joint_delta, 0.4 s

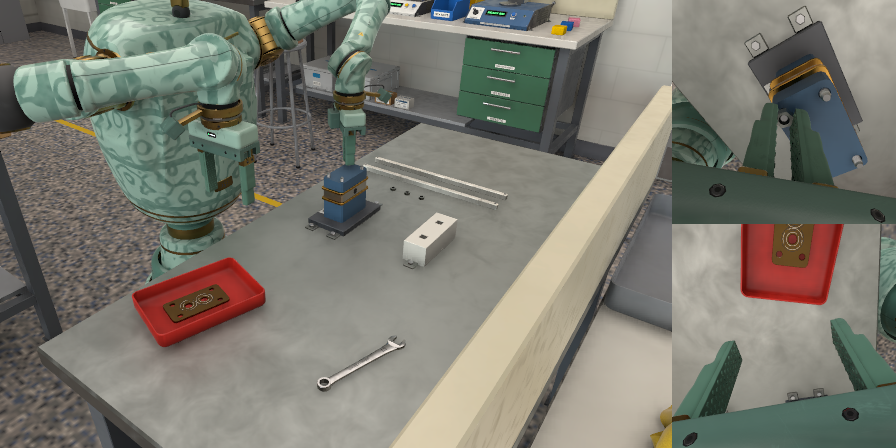R joints 121 53 -99 112 -112 115 -72, 451 -244 211, 0 0 -100, -100 -4 0, 74. L joints 132 30 -126 116 131 -75 141, 431 135 130, 0 0 -100, 74 -67 0, 12. Torso joints 291. Base. Camera 1073 -790 629, -51 69 -51, 81 59 0

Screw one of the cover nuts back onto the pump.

R500501500501500500500500 L460523551501488446285488 B500500500
